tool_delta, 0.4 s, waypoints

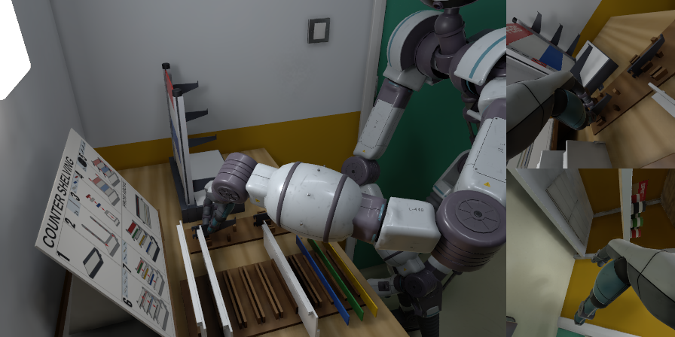R 432 1171 1106, -1 73 68, -100 -3 2, 119, tips 21 -14 152, 30 130 154, 6 130 154. L -126 612 816, -32 95 -1, 25 8 -96, 0, tips 21 -49 152, 33 -66 154, 10 -67 153. Base. Camera 1534, -1 48 88, 100 3 0

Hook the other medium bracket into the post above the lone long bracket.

R500500500t500500500i500500500m500500500 L499452428499500496500t504471487i497515493m498512493 B500500500
